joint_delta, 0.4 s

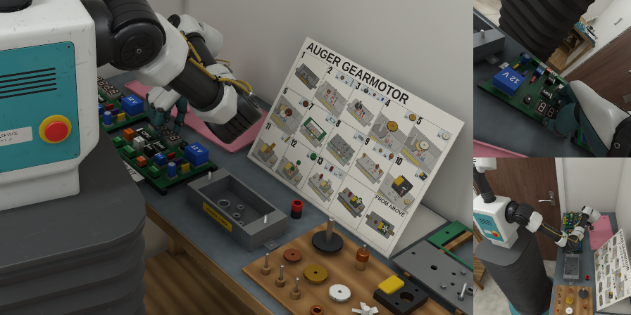R joints 9 42 89 79 -107 -98, 342 -385 34, -1 0 -100, -28 96 0, 16, tips 15 25 124, 15 69 125, 7 44 70, -10 41 63, -21 39 56. Torso joints 447. Base. Camera -1057 158 1039, 72 -37 -58, -42 -91 6

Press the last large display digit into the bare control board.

R503525522533494525504t500498500i500502500m500500502r500500502l500500502 B500500500
